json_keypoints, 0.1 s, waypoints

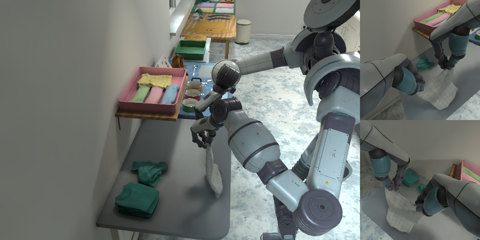R 513 122 1077, -16 17 -97, 97 22 -12, 0, tips 19 47 154, 30 62 155, 5 61 155. L 510 237 1075, -16 -17 -97, -97 20 12, 0, tips 20 -49 154, 31 -63 155, 6 -62 154. Base. Camera 456 1285 1892, 13 -82 -56, -99 -15 -1
{"right": {"points": [532.5, 101.6, 1194.1, 503.7, 119.4, 1078.5, 523.0, 123.9, 1076.1], "thumb": [19.3, 46.6, 153.7], "index": [30.1, 62.3, 154.8], "middle": [4.9, 61.4, 154.8]}, "left": {"points": [529.2, 257.7, 1191.9, 500.8, 239.3, 1076.4, 520.2, 235.2, 1074.0], "thumb": [19.6, -48.8, 153.7], "index": [31.1, -63.3, 155.2], "middle": [5.9, -62.1, 154.1]}, "base": [0.0, 0.0, 0.000]}

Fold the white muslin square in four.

{"right": {"points": [536.0, 101.0, 1187.2, 510.3, 119.0, 1070.9, 529.7, 123.6, 1069.0], "thumb": [25.7, 81.1, 139.4], "index": [28.0, 39.7, 144.5], "middle": [6.7, 49.7, 148.7]}, "left": {"points": [534.1, 257.3, 1185.2, 507.6, 239.2, 1069.2, 527.1, 234.9, 1067.1], "thumb": [24.9, -82.4, 139.2], "index": [28.2, -39.4, 144.5], "middle": [6.9, -52.7, 149.1]}, "base": [0.3, 0.1, 0.000]}
